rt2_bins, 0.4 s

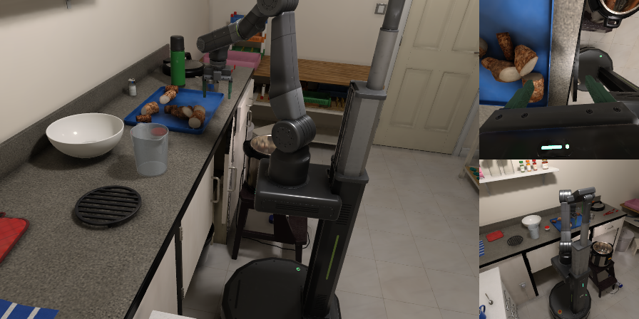R 381 -302 1109, 0 -1 -100, -99 -13 0, 94. Base. Camera 154 1137 1640, 7 -86 -50, -99 -11 6

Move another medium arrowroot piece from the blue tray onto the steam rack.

0 177 170 122 129 128 132 37 128 128 128
